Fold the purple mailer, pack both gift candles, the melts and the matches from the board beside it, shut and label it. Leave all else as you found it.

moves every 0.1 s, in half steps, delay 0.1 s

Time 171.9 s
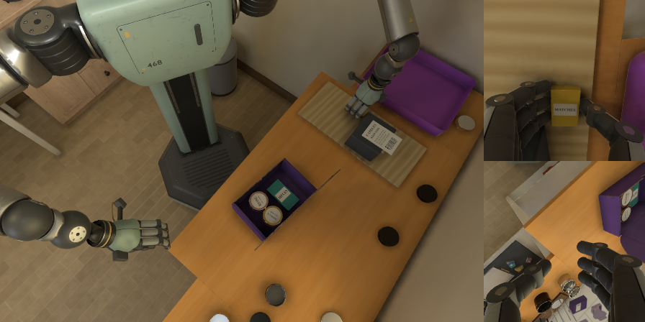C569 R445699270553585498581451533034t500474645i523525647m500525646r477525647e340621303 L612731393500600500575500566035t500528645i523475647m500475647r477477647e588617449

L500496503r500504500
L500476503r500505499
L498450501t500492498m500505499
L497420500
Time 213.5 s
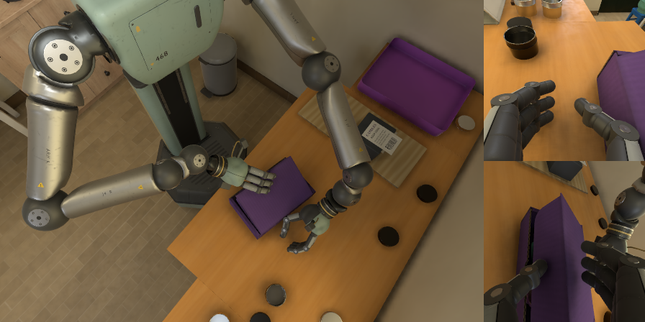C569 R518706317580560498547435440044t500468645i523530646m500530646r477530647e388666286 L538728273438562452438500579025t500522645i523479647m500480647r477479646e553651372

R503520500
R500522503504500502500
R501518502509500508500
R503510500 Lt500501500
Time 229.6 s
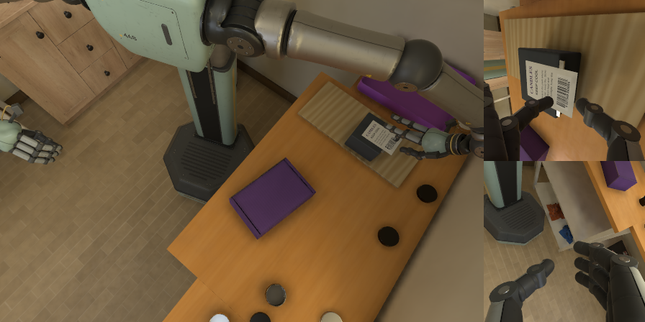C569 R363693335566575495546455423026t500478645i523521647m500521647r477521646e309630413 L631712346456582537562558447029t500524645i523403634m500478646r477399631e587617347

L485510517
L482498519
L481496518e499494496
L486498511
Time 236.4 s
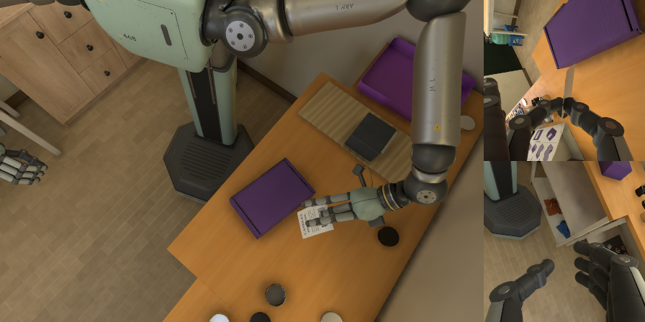C569 R355695320566575495546455423026t500478645i523521647m500521647r477521646e310625398 L553683282433573487573568506000t500506644i523411640m500493646r477414642e582582358

R492502486e505488481 L400500459500486503500
R490500487e501490479 L400500464500486503500
R490500487e504492479 L400498466498486504500
R490500487 L398498471498488504500
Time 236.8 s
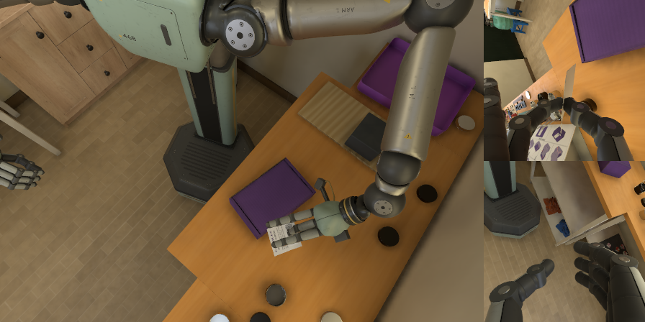C569 R353695317566575495546455423026t500478645i523521647m500521647r477521646e311622394 L531683272433572480570570514000t500506644i523411640m500493646r477414642e584588355

R492500486 L395498473498488501500
R492502486 L395500476498488501500
R490502485 L396500480500488503500
R492500486 L394500484500488503500
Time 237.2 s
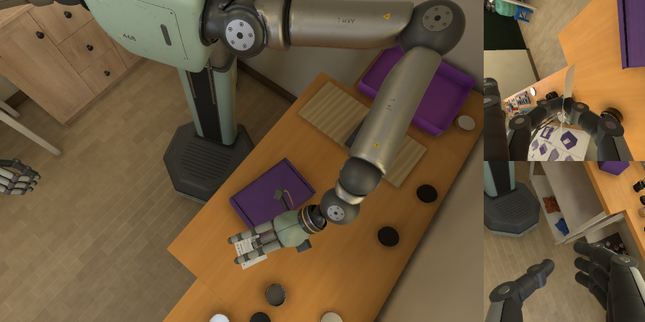C569 R351696313566575495546455423026t500478645i523521647m500521647r477521646e312622390 L509683265434570473567571520000t500506644i523411640m500493646r477414642e585598349

R493500488e508488478 L395500489500488503500
R490500487e506484475 L393498493500488503500
R490500487e510490477 L392498495498488501500
R492500486e509494475 L390500500498490501500
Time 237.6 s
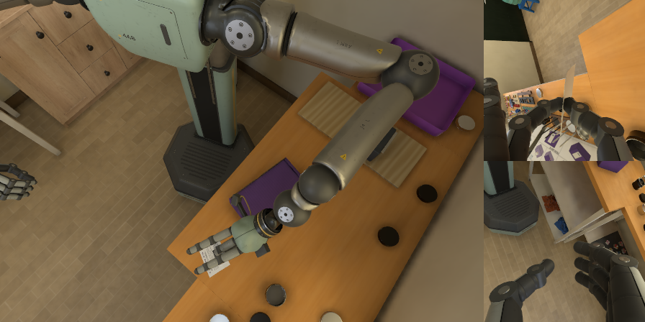C569 R349696310566575495546455423026t500478645i523521647m500521647r477521646e314620386 L486684261435569467564572527000t500506644i523411640m500493646r477414642e584620340

R492502486e510500474 L391498504498490501500
R492500486499500498500e510502474 L391498507500490503500
R491500489e513496475 L392500511500490503500
R490500487e512492473 L393500515500490500500
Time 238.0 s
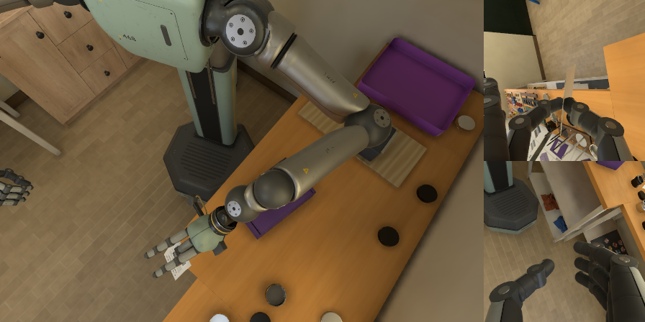C569 R347697306566575495546455423026t500478645i523521647m500521647r477521646e316619382 L462684261437568462560574531000t500506644i523411640m500493646r477414642e571646327

R492502486e515490473 L394500520500490500500
R493500488 L395500521498490501500
R492498486 L396498523498490501500e407526449
R493500488 L398500529500490503500e403516454
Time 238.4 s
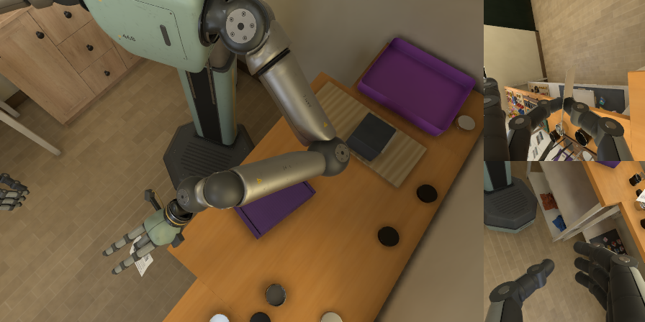C569 R345697303566575495545454423026t500478645i523521647m500521647r477521646e318618378 L439684264439567457557574535000t500506644i523411640m500493646r477414642e551658314

R493500488 L399498533500490503500e396520462
R495500487 L398498539500490503500e387522469
R495502487 L400500541498490501500e385518476
R493502488 L404500542498490501500
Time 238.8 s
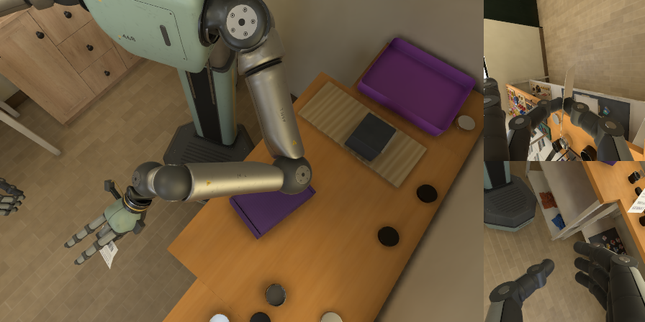C569 R343697299566575495545454423026t500478645i523521647m500521647r477521646e321617373 L416684270442566453553575540000t500506644i523411640m500493646r477414642e528662305

R493500488 L405498547500490503500
R495500487 L405498551500490503500
R495500487 L407498550500492500500
R495500487 L405498551500492500500
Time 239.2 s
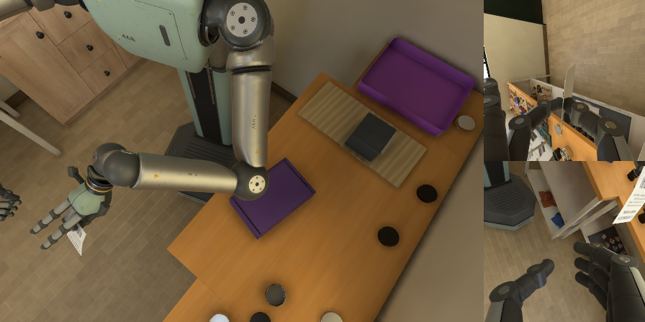C569 R341698296566575495545454423026t500478645i523521647m500521647r477521646e324617367 L394684279444565448549576543000t500506644i523411640m500493646r477414642e503665303

R495500487 L405498551500490503500
R496500488 L405498551500490503500
R498498491 L430498540498494501500
L470496521
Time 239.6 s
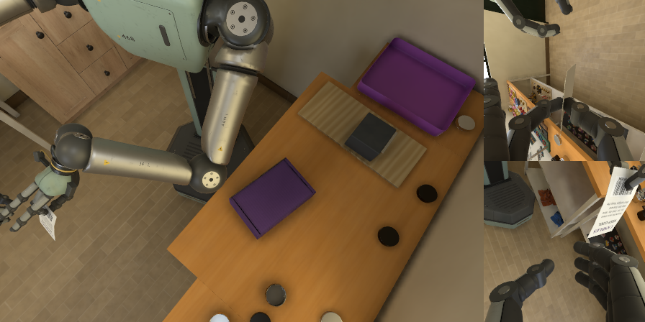C569 R339699292566575495545454424026t500478645i523521647m500521647r477521646e329617361 L372684290448565445545576547000t500506644i523411640m500493646r477414642e478665309

R506498501501498502500
hold
R507496502500500500500
hold
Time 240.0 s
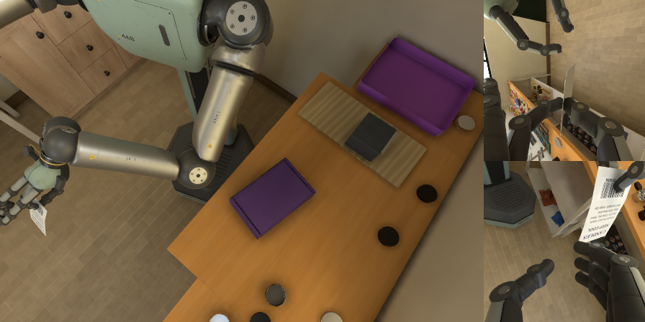C569 R338699291566575496546455424026t500478645i523521647m500521647r477521646e331617359 L368684292448564444544577547000t500506644i523411640m500493646r477414642e474665310

hold
L505496503
hold
hold
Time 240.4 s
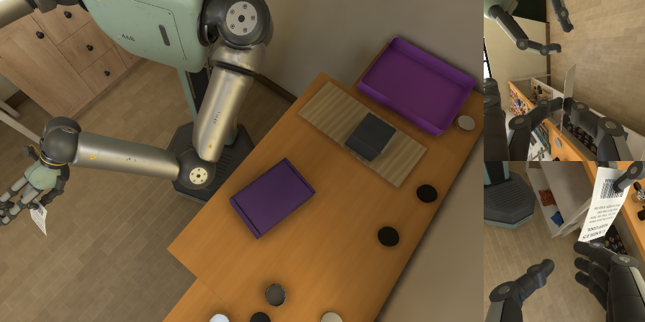C569 R338699291566575495546455424026t500478645i523521647m500521647r477521646e331617359 L368684292448564444544577547000t500506644i523411640m500493646r477414642e474665310

hold
hold
hold
B500499504
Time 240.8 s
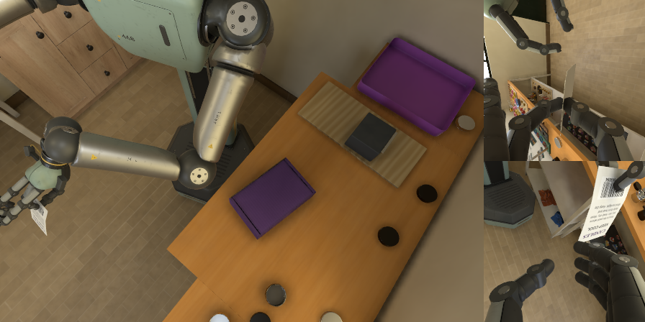C569 R338699291566575495546455424026t500478645i523521647m500521647r477521646e331617359 L369684292448564444544577547000t500506644i523411640m500493646r477414642e474665310

B500498510
B499497518
B498495526
B498493533
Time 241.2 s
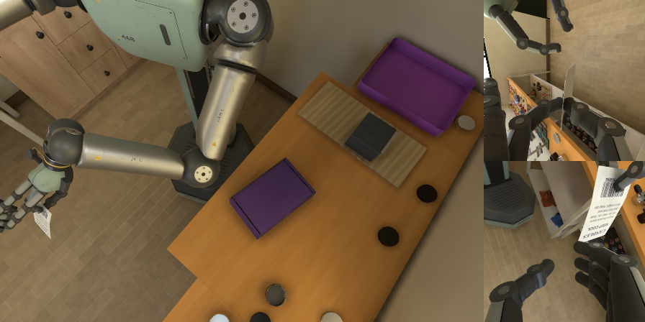C569 R342699287566575498549455425026t500478645i523521647m500521647r477521646e332617356 L373684289450564442543577548000t500506644i523411640m500493646r477414642e477665311

B498492539
B498491546
B498490553
B498489558
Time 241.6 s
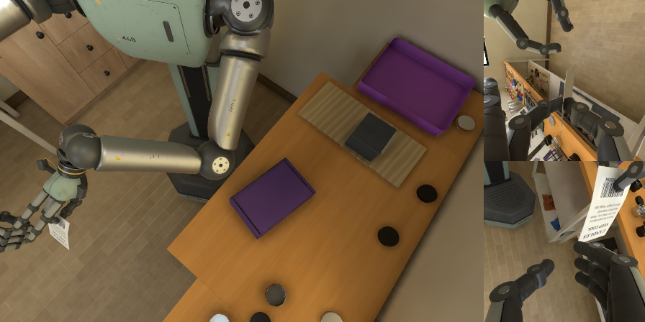C569 R356699276566575506558455432026t500478645i523521647m500521647r477521646e337617344 L386684282458564436536577553000t500506644i523411640m500493646r477414642e486665316

B498488564
B497487569
B497486573
B497486575
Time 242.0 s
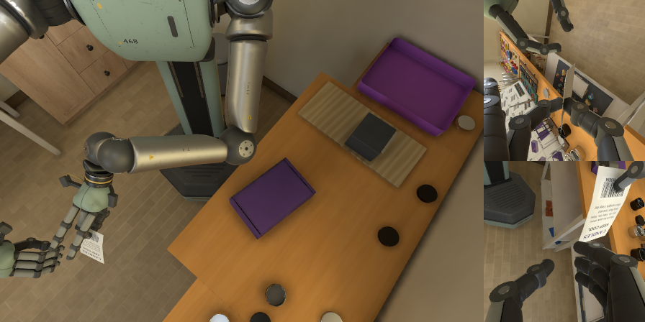C569 R381699262563575519570455445026t500478645i523521647m500521647r477521646e348617325 L409684273471564429525576559000t500506644i523411640m500493646r477414642e499665326

B497485578
B497484581
L502498503500498500500 B497484584
B497484584
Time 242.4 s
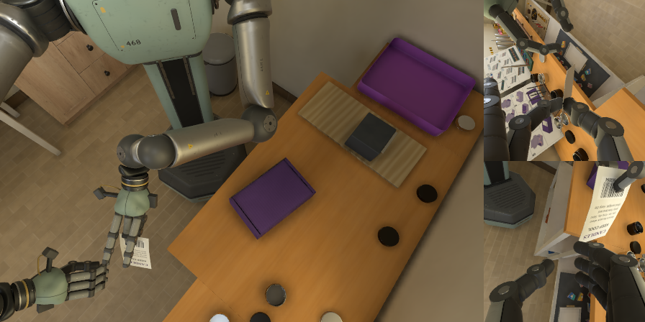C569 R413699251557575534581455463026t500478645i523521647m500521647r477521646e366617305 L438684269489564424510577564000t500506644i523411640m500493646r477414642e513665342

B497484583
B497484582
L499496506 B497484582
B497485579
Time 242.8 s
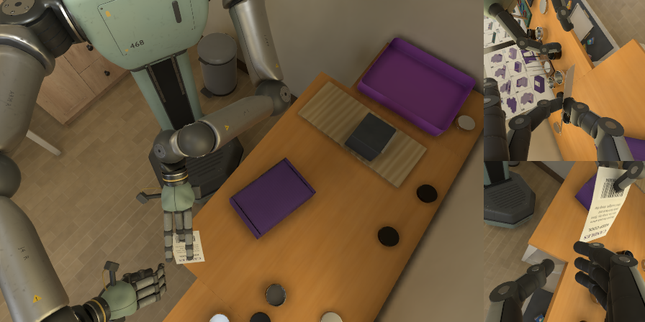C569 R449699249547575547588455485026t500478645i523521647m500521647r477521646e390617289 L469684273509564424493576564000t500506644i523411640m500493646r477414642e522665362

B497485577
B497486574
B497487570
B497488565
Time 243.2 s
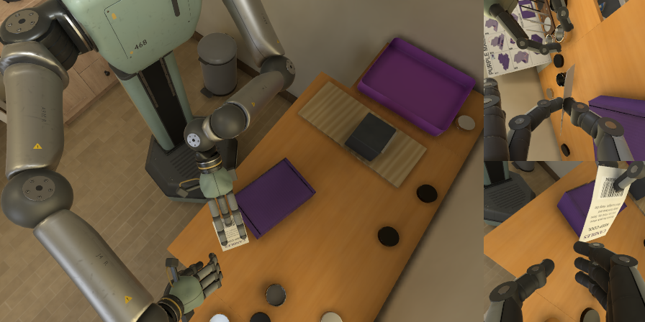C569 R482699255534575557589455506026t500478645i523521647m500521647r477521646e415617281 L495684283526564428479576561000t500506644i523411640m500493646r477414642e527666382

B497488561
B498489556
R498498504 B498490550
B498492543
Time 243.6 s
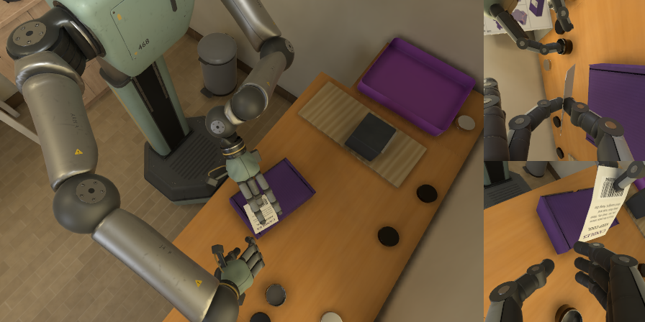C569 R505698265524575562587455521026t500478645i523521647m500521647r477521646e436617278 L513684294539564434468577556000t500506644i523411640m500493646r477414642e527666398

B498493536
B499495528
B499496521
B499498514
